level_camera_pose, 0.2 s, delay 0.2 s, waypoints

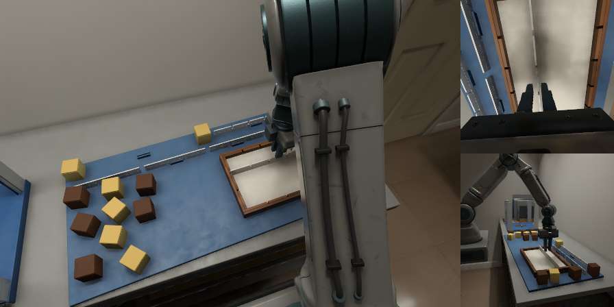R 141 615 439, 0 100 0, 35 0 -94, 14. Base. Camera 696, 1 82 57, 100 -1 0
R535654360500600500535500406014 B500500500

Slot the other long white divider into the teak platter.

R530642374500600500534500406020
